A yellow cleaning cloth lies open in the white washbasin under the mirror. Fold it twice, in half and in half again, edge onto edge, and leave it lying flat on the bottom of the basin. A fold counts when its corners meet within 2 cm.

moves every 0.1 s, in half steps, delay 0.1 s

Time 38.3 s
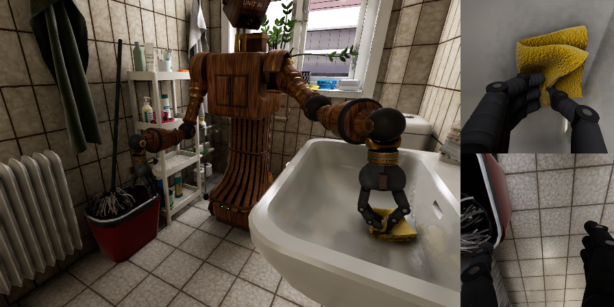C520 R401636488500600500588500452126t500425645i523574647m500574647r477574647e442584563 L595589366510598484586483451004t500519646i523501641m500498642r477499642e584536461

hold
hold
hold
L502494501498496496500
L503488499497492493500
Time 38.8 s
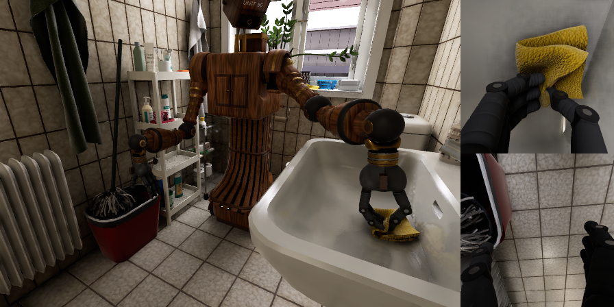C520 R401636488500600500588500452126t500425645i523574647m500574647r477574647e442584563 L596589366512598483586481453004t500519646i523501641m500498642r477499642e584537461

L507490500496490491500
L510492499496486488500
L511496497495486490500
L514498497495488490500
L515500498495490490500
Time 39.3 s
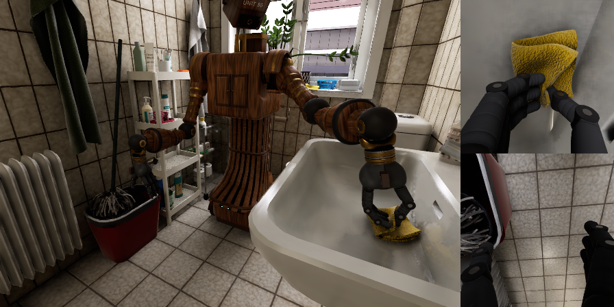C520 R401636488500600500588500452126t500425645i523574647m500574647r477574647e442584563 L598587365522596481589472463004t500519646i523501641m500498642r477499642e583538462

L513500499494490491500
hold
L503500499
hold
hold
